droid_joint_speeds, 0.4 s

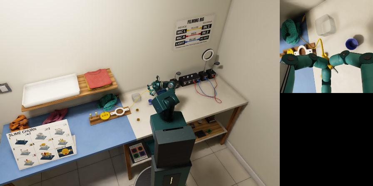R joints 22 51 102 74 -96 154, 596 -5 1001, 35 50 -79, -45 -65 -61, 8, tips 0 -6 134, 13 8 136, -13 8 136. Torso joints 476. Base. Camera -695 261 2196, 73 -10 -68, -15 -99 -2

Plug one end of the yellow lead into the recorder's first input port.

[0.49, -0.05, 0.08, 0.33, -0.15, -0.02, 1.00, 0.000, 0.000, 0.000, 0.000, 0.000, 0.000, 0.000, 0.000, 0.000, 0.000, 0.000, 0.000, 0.000]
